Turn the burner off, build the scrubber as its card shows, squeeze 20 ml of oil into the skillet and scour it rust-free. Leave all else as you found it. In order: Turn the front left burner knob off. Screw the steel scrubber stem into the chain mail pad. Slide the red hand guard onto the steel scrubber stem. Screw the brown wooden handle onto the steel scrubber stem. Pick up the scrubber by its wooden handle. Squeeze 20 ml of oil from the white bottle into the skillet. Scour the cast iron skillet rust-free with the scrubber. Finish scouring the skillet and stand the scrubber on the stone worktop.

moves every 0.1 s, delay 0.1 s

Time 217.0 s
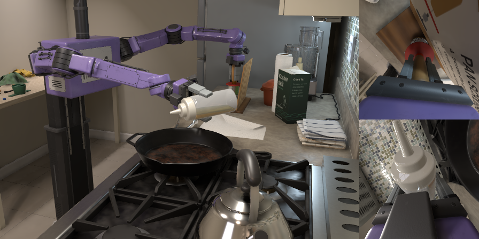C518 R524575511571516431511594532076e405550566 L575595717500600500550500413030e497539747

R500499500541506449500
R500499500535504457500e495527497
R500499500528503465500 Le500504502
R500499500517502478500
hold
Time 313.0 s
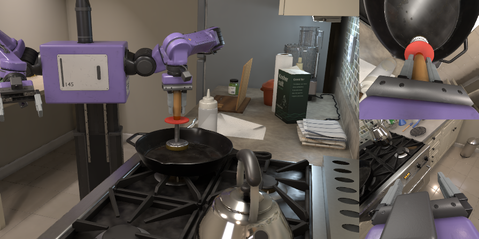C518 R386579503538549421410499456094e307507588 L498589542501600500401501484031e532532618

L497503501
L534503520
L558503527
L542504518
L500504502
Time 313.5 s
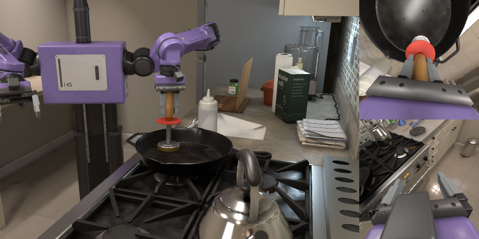C518 R385579503538549421410500456094e307507588 L496588542499600499401499484030e533533618

L462504484
L443503469
L460503478
L498503502
L535503522
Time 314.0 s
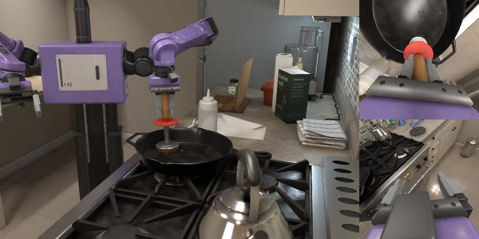C518 R385579503538549421410500456094e307507588 L488589537501600500401502485030e527524611

L558503527
L541504517
L499504501
L462504484
L443503470
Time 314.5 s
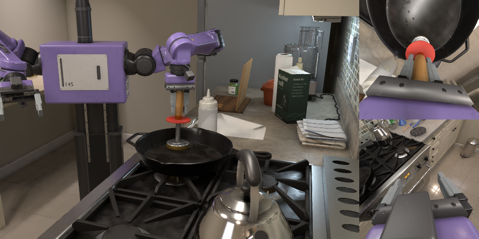C518 R386579504538548421410499456094e307507588 L501588543499600499401499484030e534535620

L461503479
L498503502
L535503522
L558503527
L541504517
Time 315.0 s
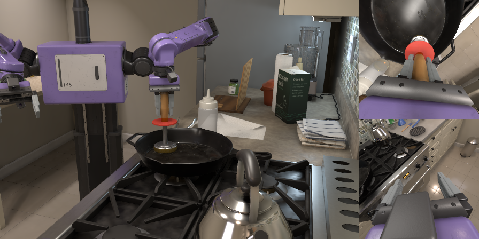C518 R384579502538549422410500456094e307507588 L491588539500600499401499484031e530528615

L499504501
L462503484
L443503470
L461503478
L498503502
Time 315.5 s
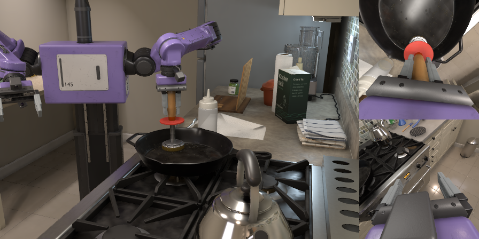C518 R385579503538549421410500456094e307507588 L492589540501600500401501485030e529527614

L535503522
L558503527
L541504517
L499504502
L462503484
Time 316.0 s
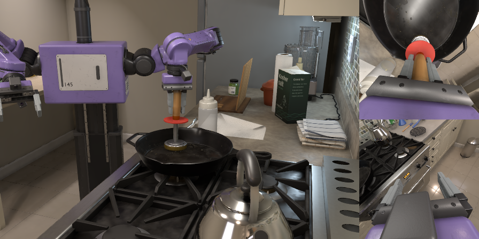C518 R386579504538548421410500456094e307507588 L501588543498600499401498484030e534536621

L443503470
L460503478
L498503502
L535503522
L558503527
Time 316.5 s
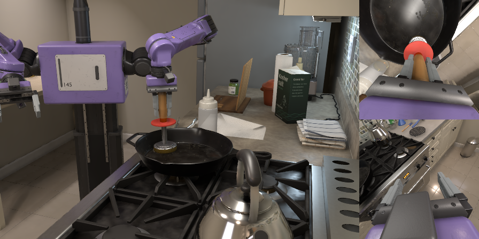C518 R385579502538549421410500456094e307507588 L488589537502600500401502485030e527524611

L568504517
L569504500
L566504483
L562503469
L554503458
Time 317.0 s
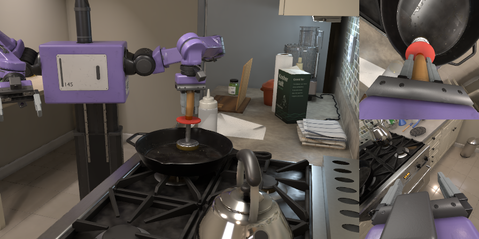C518 R385579503538549421410500456094e307507588 L513589542498600500401498484030e536543622

L545503447
L531504439
L516504433
L505505457
L501505500
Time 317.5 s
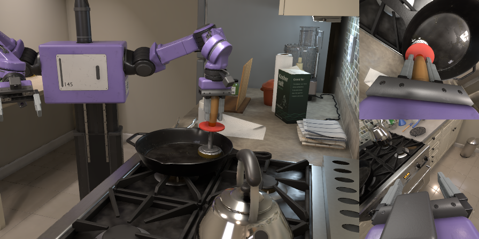C518 R385579503538548421410500456094e307507588 L529588522498600501401498484030e528530604

L495505539
L486505561
L489503541
L502504502
L512505462
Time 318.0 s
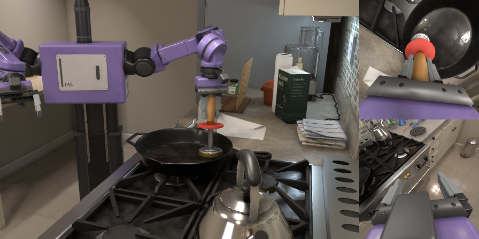C518 R386579503538548421410500456094e307507588 L526588531501600497401500484031e533534615

L512505437
L506504455
L502505500
L496506539
L486505561
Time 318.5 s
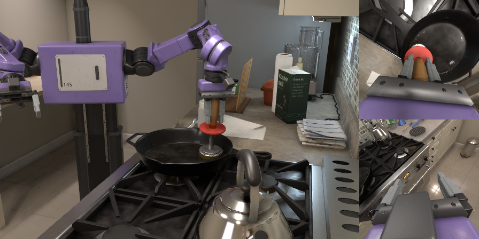C518 R385579503538549421410500456094e307507588 L528588517500600501401500484030e525528601

L489503540
L502504500
L512505461
L512505437
L506504456
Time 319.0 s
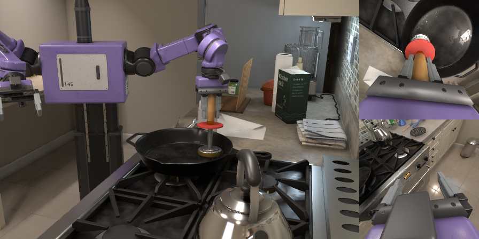C518 R385579504538548421410500456094e307507588 L527588527499600500401499484030e530531610

L503505500
L496505540
L486505561
L488503540
L501504501
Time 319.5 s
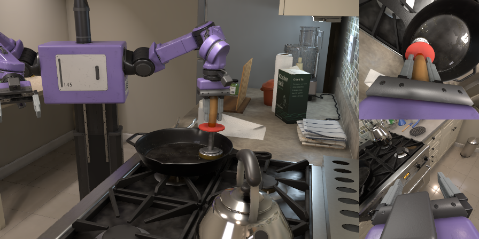C518 R385579503538549421410500456094e307507588 L527588526500600498401500484031e530530611

L512505462
L513505437
L507504441
L502504463
L501505483
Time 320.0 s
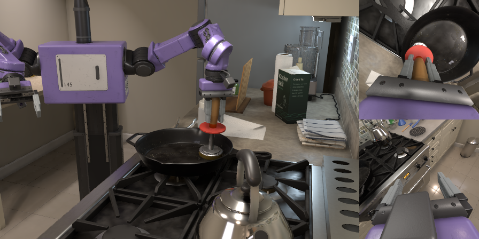C518 R385579503538549421410500456094e307507588 L529588516499600502401500484031e524527599

hold
hold
hold
L501505497
hold
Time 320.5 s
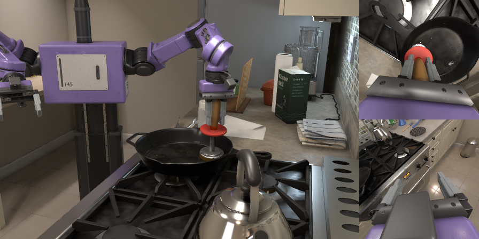C518 R385579503538548421410500456094e307507588 L529588513500600501401500485030e521527595

hold
hold
hold
hold
hold
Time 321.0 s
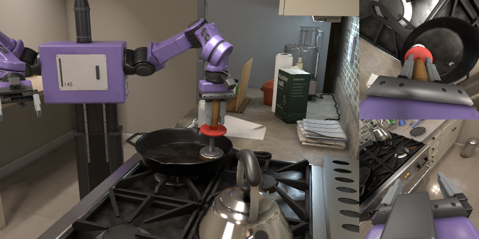C518 R385579503538548421410500456094e307507588 L529588513500600500401500485030e521527595

hold
hold
hold
hold
hold
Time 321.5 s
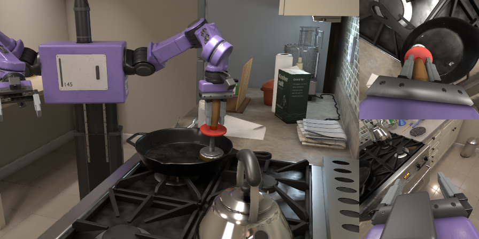C518 R385579503538548421410500456094e307507588 L529588513500600500401500485030e521527595

L502505507
L503505525
L500504543
L494504555
L483503557
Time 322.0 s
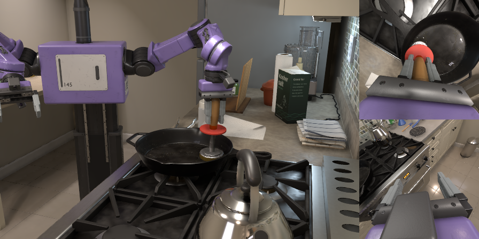C518 R385579503538549421410500456094e307507588 L529589518500600499401500484031e526527603

L471504553
L474504534
L496505503
L518505473
L527505450
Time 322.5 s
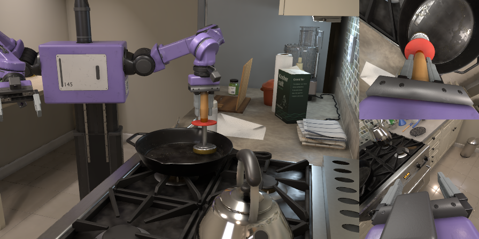C518 R385579503538548421410500456094e307507588 L522588536501600499401501485030e533532619

L521504438
L508504433
L492504433
L476504435
L471505446
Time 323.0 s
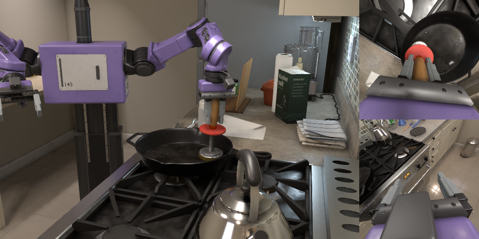C518 R385579503538548421410500456094e307507588 L528588513500600501401500484030e521526596

L477505465
hold
hold
L499505498
hold
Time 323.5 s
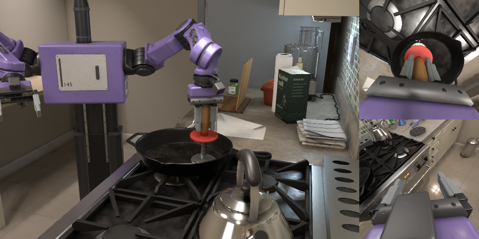C518 R385579503538548421410500456094e307507588 L520588500501600500401501485030e512527583

hold
hold
hold
hold
hold
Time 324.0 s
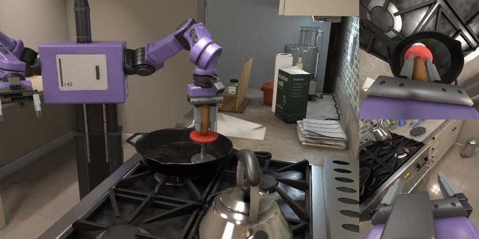C518 R385579503538548421410500456094e307507588 L520588500501600500401501485030e511527583

hold
hold
hold
hold
hold
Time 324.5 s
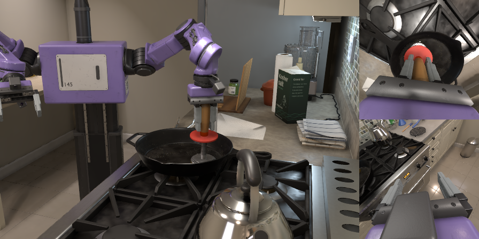C518 R385579503538548421410500456094e307507588 L520588500501600500401501485030e511527583

hold
L499503499
L496492505
L493479512
L491462521
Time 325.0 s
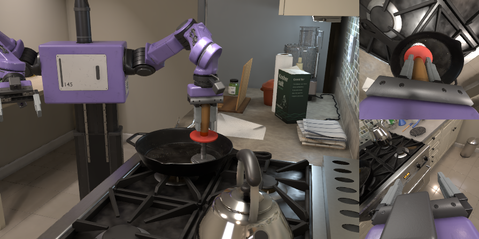C518 R385579503538549421410500456094e307507588 L520588500501600500401501485030e512526583

L491451530500501500500
L499452541499504496500
L509460549499508492500
L522473555498511489500e530497558
L530483557498513488500e537515560
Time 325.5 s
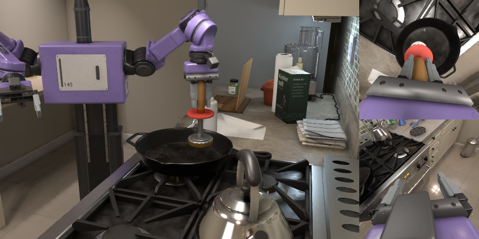C518 R385579503538549421410500456094e307507588 L518572512504600498401503488030e517518597

L534491558498514488500e543538559
L534496558498515488500e545564552
L533500556498516491500e541589541
L533504554498516494500
L533507550498514497500
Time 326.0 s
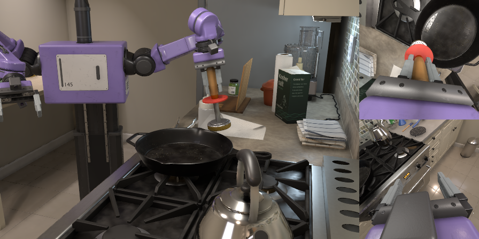C518 R386579503538549421410500456094e307507588 L531568536519598492402519508030e534535620

L532509546498513497500e506580523
L531513543498512498500e499561528
L534518543498513499500e495548535
L534528540500511503500e492541536
L533539530503507509500e492531528
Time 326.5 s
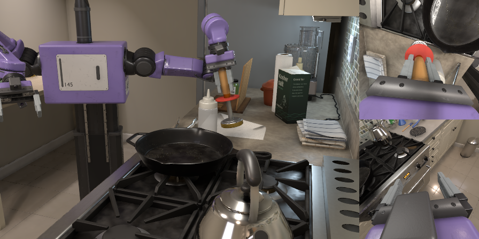C518 R385579503538549421410500456094e307507588 L543573554519597484406522526030e538568631

L529547518505503513500e493521520
L523548508506501514500e496510512
L517543502505500512500e498505507
L510535500503500510500e498505504
L505528500502500507500
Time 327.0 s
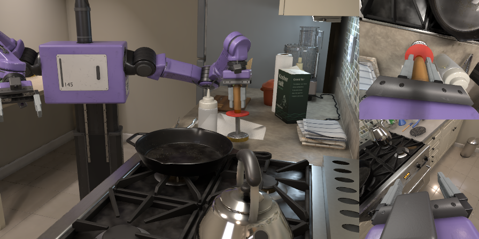C518 R386579503538549421410500456094e307507588 L555591562502599489406506533030e535577639

L502521500501500504500
L500515500
hold
hold
hold
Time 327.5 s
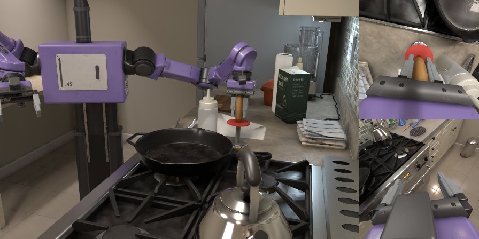C518 R385579503538548421410500456094e307507588 L555598562497600491406500533030e535578640

hold
hold
L502507501500500501526
L502505501
L501495500
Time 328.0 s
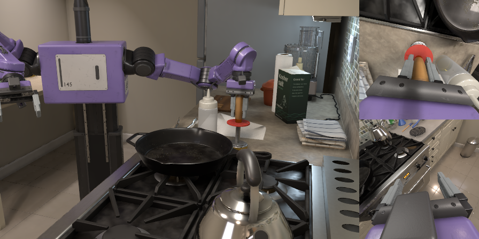C518 R385579503538548421410500456094e307507588 L555598562497600491406500533041e535578639

L500485496
L494477483
L486475469
L480479460
L480485457
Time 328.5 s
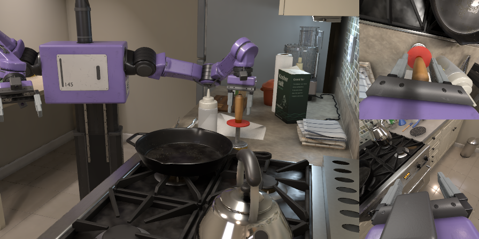C518 R386579503538549421410500456094e307507588 L555593558495600491406499533056e537572636

L483489461
L488493469
L492495481
hold
L498499497
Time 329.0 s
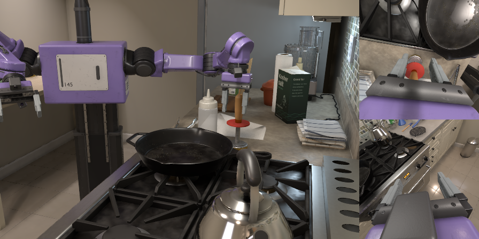C518 R385579503538549421410500456094e307507588 L548588543496600492406499533056e538559627

hold
hold
hold
L488493499500500500506
L476485498500500500515
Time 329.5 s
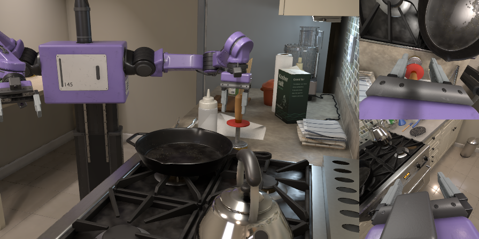C518 R385579503538549421410500456094e307507588 L548588542496600491406499533056e538559626

L462477497
L453472497500500500510
L447469497
L445467497500500500508
L447468497
